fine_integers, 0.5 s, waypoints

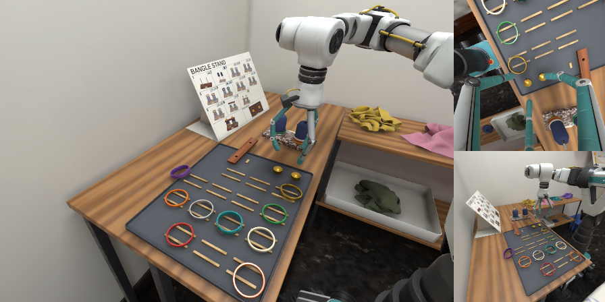R 380 -165 125, 2 -1 -100, 63 -78 2, 76, tips 0 -44 200, 38 22 199, -38 22 199. Camera 270 389 485, 42 -71 -56, -85 -52 1
37995,-16489,12497,29495,10447,259,7560,0,-4408,19969,3837,2227,19921,-3832,2193,19920

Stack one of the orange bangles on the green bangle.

35351,5526,10542,29926,9303,550,7601,0,-4404,19973,3869,2234,19924,-3865,2202,19924
